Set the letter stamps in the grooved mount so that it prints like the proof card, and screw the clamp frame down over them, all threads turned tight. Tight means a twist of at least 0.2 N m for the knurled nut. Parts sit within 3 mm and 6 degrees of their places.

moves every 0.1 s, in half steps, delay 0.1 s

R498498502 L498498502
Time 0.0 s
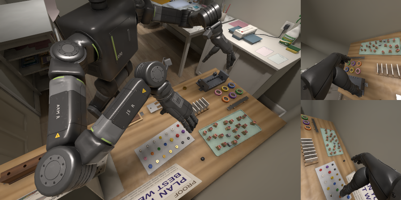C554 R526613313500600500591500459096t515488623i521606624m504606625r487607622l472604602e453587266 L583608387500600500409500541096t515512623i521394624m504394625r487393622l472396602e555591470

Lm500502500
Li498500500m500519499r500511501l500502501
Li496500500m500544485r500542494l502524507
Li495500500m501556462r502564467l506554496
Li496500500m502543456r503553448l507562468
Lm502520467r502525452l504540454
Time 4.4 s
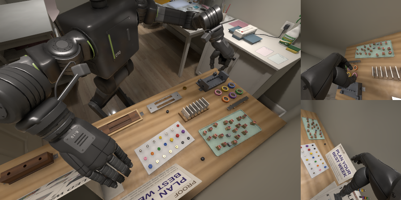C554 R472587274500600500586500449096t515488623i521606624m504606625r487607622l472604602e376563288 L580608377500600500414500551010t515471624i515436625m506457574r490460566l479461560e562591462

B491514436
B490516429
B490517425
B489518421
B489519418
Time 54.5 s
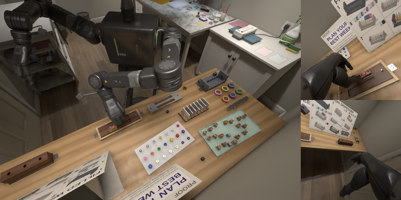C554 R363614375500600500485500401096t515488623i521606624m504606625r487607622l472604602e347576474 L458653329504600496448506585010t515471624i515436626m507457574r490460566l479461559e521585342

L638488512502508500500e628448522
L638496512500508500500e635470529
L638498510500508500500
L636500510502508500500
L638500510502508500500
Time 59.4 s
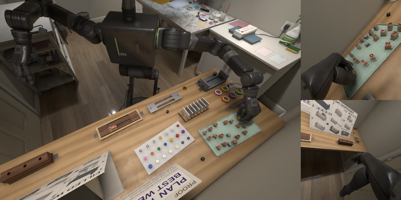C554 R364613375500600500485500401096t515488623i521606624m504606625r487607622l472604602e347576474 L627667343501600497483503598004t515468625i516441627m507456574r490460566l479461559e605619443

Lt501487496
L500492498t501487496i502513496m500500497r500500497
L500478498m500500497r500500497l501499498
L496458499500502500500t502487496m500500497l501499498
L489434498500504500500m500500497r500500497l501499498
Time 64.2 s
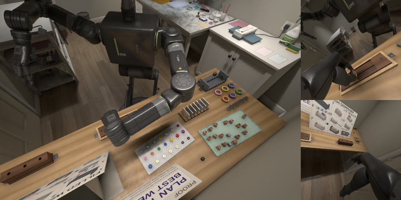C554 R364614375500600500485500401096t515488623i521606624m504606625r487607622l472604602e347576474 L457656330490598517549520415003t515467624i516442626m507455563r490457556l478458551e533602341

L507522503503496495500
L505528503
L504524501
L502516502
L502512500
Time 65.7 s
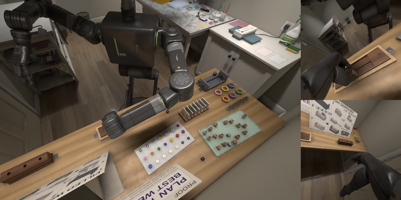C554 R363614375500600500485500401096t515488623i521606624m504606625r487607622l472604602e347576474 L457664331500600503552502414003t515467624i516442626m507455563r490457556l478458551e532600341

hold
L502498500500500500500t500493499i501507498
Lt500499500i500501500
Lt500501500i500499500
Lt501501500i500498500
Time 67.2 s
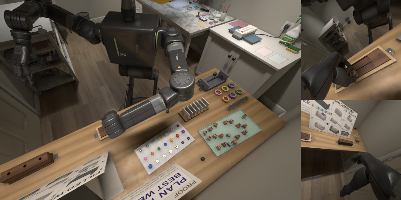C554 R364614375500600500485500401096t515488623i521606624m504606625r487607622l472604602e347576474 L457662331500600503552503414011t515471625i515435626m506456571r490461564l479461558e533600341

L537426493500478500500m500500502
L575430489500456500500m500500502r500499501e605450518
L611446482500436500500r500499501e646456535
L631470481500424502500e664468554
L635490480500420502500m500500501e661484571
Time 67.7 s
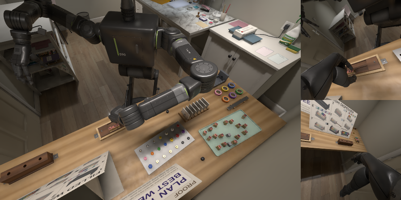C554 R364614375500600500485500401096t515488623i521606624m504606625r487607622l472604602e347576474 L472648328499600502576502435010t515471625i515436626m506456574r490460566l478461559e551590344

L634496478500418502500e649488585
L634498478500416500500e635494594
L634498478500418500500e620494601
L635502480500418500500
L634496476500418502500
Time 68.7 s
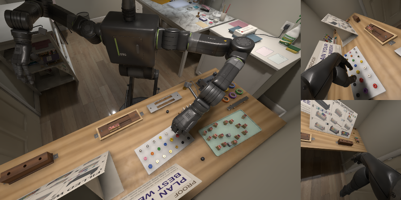C554 R364613375500600500485500401096t515488623i521606624m504606625r487607622l472604602e347576474 L536647318496600498579504561010t515471625i515436626m506456574r490460566l478461559e604592391

L632498476500416498500
L632498476500418498500
L632498474500418498500
L634502474500416498500
L634504474500416498500
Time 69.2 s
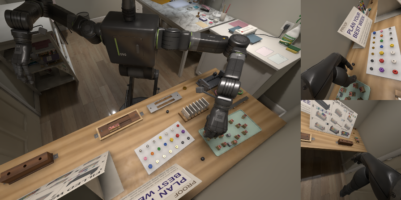C554 R364613375500600500485500401096t515488623i521606624m504606625r487607622l472604602e347576474 L565647313498600496529504596010t515471625i515436626m506456574r490460566l478461559e609598407

L630514475502418498500
L626530475502422498500
L608550477502432498500
L578564482502450498500
L545562488500472498500
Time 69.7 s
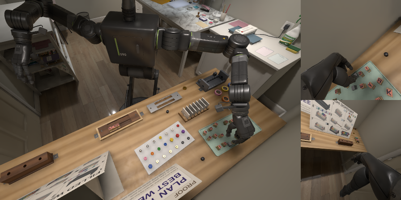C554 R364613375500600500485500401096t515488623i521606624m504606625r487607622l472604602e347576474 L597654308500600496461504592010t515471625i515436626m506456574r490460566l478461559e609599409

L519552495500488498500
L506532497500496498500
L498514498
hold
L498500498
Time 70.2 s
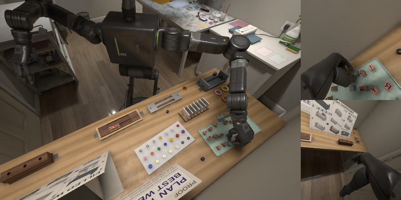C554 R364613375500600500485500401096t515488623i521606624m504606625r487607622l472604602e347576474 L601663307502600496453504588010t515471625i515436626m506456574r490460566l478461559e609599406

hold
hold
hold
L497500496
L495500495
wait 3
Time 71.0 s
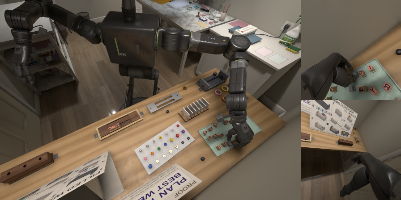C554 R364613375500600500485500401096t515488623i521606624m504606625r487607622l472604602e347576474 L601663307502600496453504588010t515471625i515436626m506456574r490460566l478461559e609598405

L500512500
L500524500502502500500
L500528500
L498520498
L498510498
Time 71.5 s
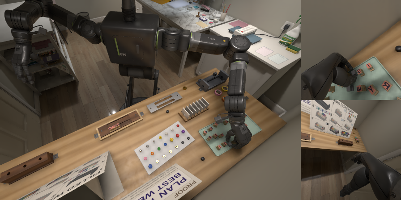C554 R364613375500600500485500401096t515488623i521606624m504606625r487607622l472604602e347576474 L601667307502600497454503589010t515471625i515436626m506456574r490460566l478461559e609599404

hold
hold
Lt500496500i501505500
Lt500494500i501507500
Li501508500
Lt500494499i501508499
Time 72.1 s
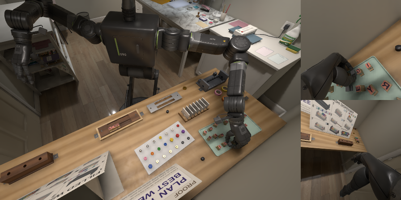C554 R364613375500600500485500401096t515488623i521606624m504606625r487607622l472604602e347576474 L601668307502600497454504589006t515468625i515438626m506456574r490460566l478461559e608599404

L500500498t500496499i501506498
Lt501492497i502509496m500500498r500500498l501500499
Lt501487496i502513495m500500497r500500497l501500497
hold
L500498498m500500497r500500497
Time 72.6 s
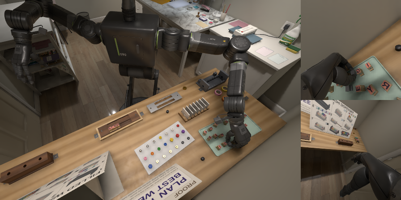C554 R364613375500600500485500401096t515488623i521606624m504606625r487607622l472604602e347576474 L601668307502600497454504589003t515467625i516442626m506456573r490460565l479461558e608599404

L500486498m500500497r500500497l501500498
L498472498m500500497l501499498
L496446499m500500497r500500497l500499498
L486428500m500500497r500500497l500500498
L456416506
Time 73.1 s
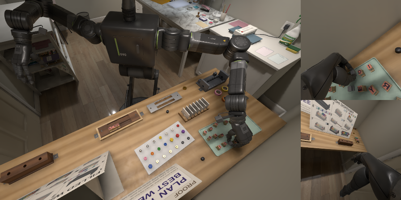C554 R364613375500600500485500401096t515488623i521606624m504606625r487607622l472604602e347576474 L601663307502600497454504589003t515467625i516442626m506456569r490460561l479460555e609599405

L423420512502500502500m500500497r500499497l500499498
L391442517504500501500
L378466520506500501500
L368488522506498501500t502488496i502512496m500499497r499499499l500499499
L367496520507498503500
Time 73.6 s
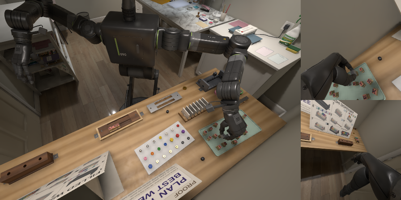C554 R364613375500600500485500401096t515488623i521606624m504606625r487607622l472604602e347576474 L582648310501600498454502589003t515467625i516442626m507456565r491459557l479459552e608597403

L368500522e475480429
L368500522505500503500r500498499e470474422
L370500521505498503500
L370500521507498503500
L368498522
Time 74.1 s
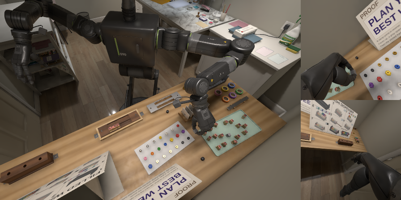C554 R364614375500600500485500401096t515488623i521606624m504606625r487607622l472604602e347576474 L551647316499600502453498588004t515467624i516442626m507455562r490457556l478458551e602593386

L368500524507500503500e428478403
L370500523e416476405
L370500521505498503500
L370500521505498503500
L370500523
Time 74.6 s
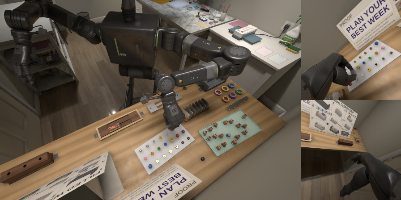C554 R364613375500600500485500401096t515488623i521606624m504606625r487607622l472604602e347576474 L520647322498600505452494587004t515467624i516442626m507455562r490457556l478458551e584588363

L370500523505500503500e386492429
L370498523505500503500e379490438
L370500523507500503500e371492448
L370500523505498503500
L372506523505498503500e368498469
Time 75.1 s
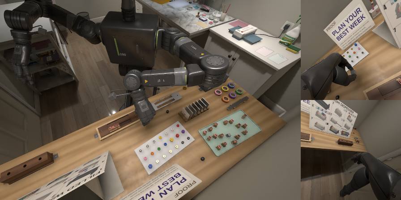C554 R364614375500600500485500401096t515488623i521606624m504606625r487607622l472604602e347576474 L491647327496600509451490587004t515467624i516442626m507455562r490457556l478458551e556586347

L378512522e375484482
L406528517502500502500e397496490
L437542513502500502500e428514495
L471548507e467524496
L490532502e487516498
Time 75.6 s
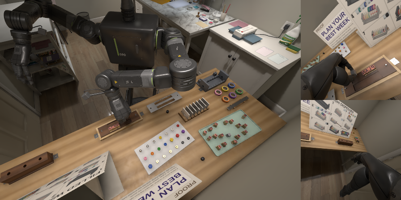C554 R363614375500600500484500401096t515488623i521606624m504606625r487607622l472604602e347576474 L462653332495599512450487586004t516467624i516442626m507455562r490457556l478458551e530586342

L502518500
hold
hold
hold
hold
hold
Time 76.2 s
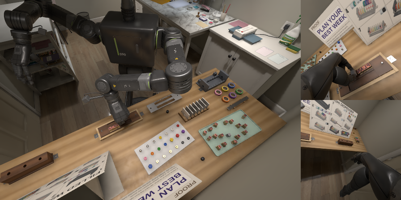C554 R363614375500600500485500401096t515488623i521606624m504606625r487607622l472604602e347576474 L461657332494599512450486586004t516467624i516442626m507455562r490457556l478458551e528588342

L504498501
hold
L504498501
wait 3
L504512499500500502500
L506524497499498504500
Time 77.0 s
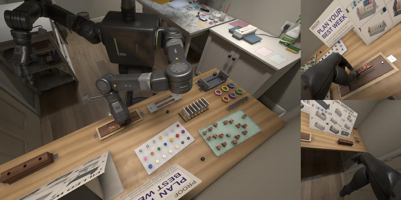C554 R364614375500600500485500401096t515488623i521606624m504606625r487607622l472604602e347576474 L461657333494599512450486586004t516467624i516442626m507455562r490457556l478458551e528588342

L506530499
L504524497
L500516500500500502500
L500512500
L500508500
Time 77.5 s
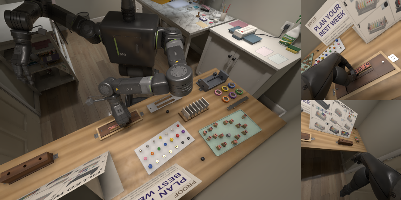C554 R364614375500600500485500401096t515488623i521606624m504606625r487607622l472604602e347576474 L461663332492599512450486585004t516467624i516442626m507455562r490457556l478458551e529592341

L502506500
L504504497
L501502496498500498500
L500502498491500496500
L494502503484500491500
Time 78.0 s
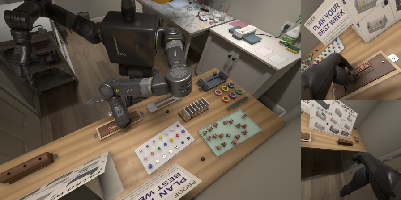C554 R364614375500600500485500401096t515488623i521606624m504606625r487607622l472604602e347576474 L461664332492599512450486585004t515467624i516442626m507455562r490457556l478458551e529593341

L493504505477500488500
L493504505477500488500
L494502503484500493500
hold
hold
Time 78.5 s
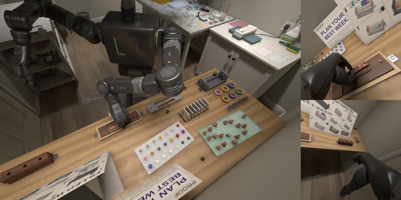C554 R363614375500600500484500401096t515488623i521606624m504606625r487607622l472604602e347576474 L460665332500600497449503586004t515467624i516442626m507455562r490457556l478458551e520593342

Lt501491497i502509497
Lt500497499i500503499
Lt500501500i500499500
Lt500501500
Lt500502500i500498500
Lt500502500i499498500
Lt500504500i499496500
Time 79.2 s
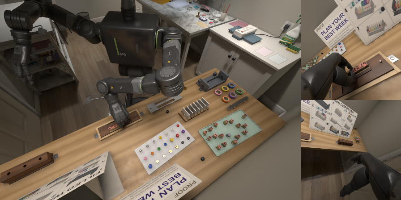C554 R364614375500600500485500401096t515488623i521606624m504606625r487607622l472604602e347576474 L460665332500600497449503586007t515469624i516440626m507455562r490457556l478458551e520593342

Lt500503500i499495500m500500502r500501502l500501501
Lt500501500i500497500m500500504r500502504
Lm500502508r500503505l500502505
L502496500m500501504r500501506l500501504
L502486500m500502505
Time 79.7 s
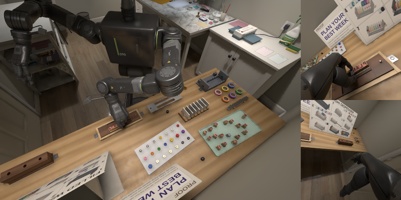C554 R364614375500600500485500401096t515488623i521606624m504606625r487607622l472604602e347576474 L460665332500600497449503586011t515472624i515435626m507456568r490459560l478460554e520593342

L504470501m500501504r500500504l501500502
L510446500500504500500e513462502
L525428502500508500500r500500502l500500502e533450502
L560422504500520500500m499499502l500500502e576438507
Re500498502 L597434507502532500500r500500501
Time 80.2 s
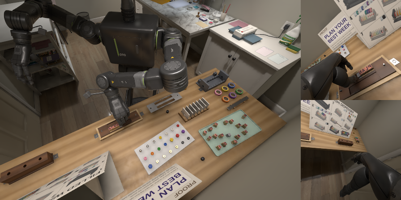C554 R363614375500600500485500401096t515488623i521606624m504606625r487607622l472604602e347576474 L462655332500600496452503588010t515471624i515435626m507457573r490459565l478460558e523587342

L625454508500542500500
L636484512502546498500l501500501e676486540
L638492510500544498500e684488563
L638498512500542498500e690504588
L638500512500540500500e692524618
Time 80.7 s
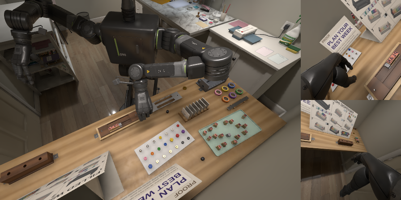C554 R364614375500600500485500401096t515488623i521606624m504606625r487607622l472604602e347576474 L492647335500600497485503599011t515471624i515435626m506457574r490460566l479461559e560579350

L640498511500538500500e685540650
L642500511502536500500e666554678
L642500511500536500500
L640500510500534500500
L640498508500532498500
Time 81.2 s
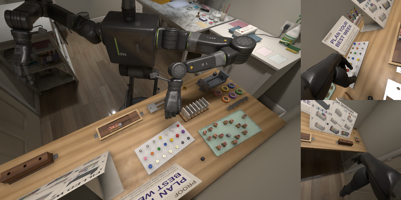C554 R364614375500600500485500401096t515488623i521606624m504606625r487607622l472604602e347576474 L522647337499600497513503599011t515471624i515435626m506457574r490460566l479460559e601589386

L640500508500530498500e534586681
L640500508500528498500e512578656
L640502508500528500500e497564629
L640500508500526500500e489546595
L640500510500524498500e486536572
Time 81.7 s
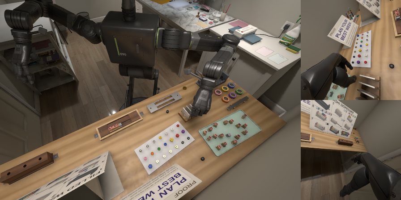C554 R364613375500600500485500401096t515488623i521606624m504606625r487607622l472604602e347576474 L558647340497600497539504592011t515471624i515435626m506457574r490460566l479460559e610608427

L640500510500522498500e488526549
L638498510500520498500e491518530
L638502510502518498500e496510513
L638500508502516498500e500504498
L638500508500514498500e502502487
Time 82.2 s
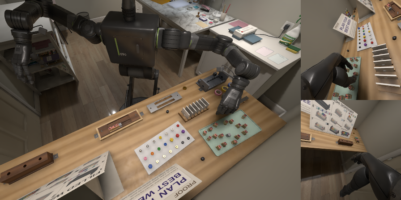C554 R364613375500600500485500401096t515488623i521606624m504606625r487607622l472604602e347576474 L592647343497600497553504585011t515471624i515435626m506457574r490460566l479460559e608614438

L638498508500512498500e504498477
L636502508500510500500
L632518509502508500500
L623536508502506498500
L596554505
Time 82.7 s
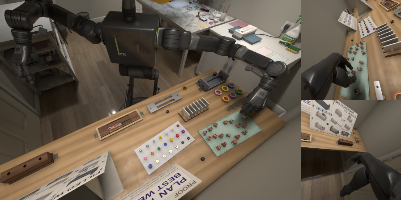C554 R364613375500600500485500401096t515488623i521606624m504606625r487607622l472604602e347576474 L621648345496600497560505580011t515471624i515435626m506457574r490460566l479460559e609613432

L563560503
L531552501500502498500
L512536500
L502518498
hold
